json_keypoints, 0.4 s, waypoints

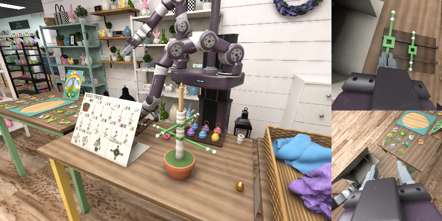R 355 -418 1224, 68 -30 -66, -41 -91 0, 56. L 464 -179 832, 25 -59 -77, -92 -39 0, 7. Base. Camera 934 618 1269, -63 -68 -36, -73 68 -1
{"right": {"points": [272.7, -381.5, 1303.7, 370.1, -383.2, 1223.9, 339.3, -452.8, 1224.1]}, "left": {"points": [433.9, -108.5, 924.7, 451.9, -184.2, 832.3, 476.5, -173.6, 832.4]}, "base": [0.0, 0.0, 0.000]}

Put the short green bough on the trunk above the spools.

{"right": {"points": [272.5, -381.2, 1303.7, 369.9, -383.1, 1223.9, 339.1, -452.6, 1224.2]}, "left": {"points": [434.7, -21.1, 1048.1, 449.7, -96.7, 955.6, 468.6, -90.2, 955.4]}, "base": [0.1, 0.1, 0.000]}
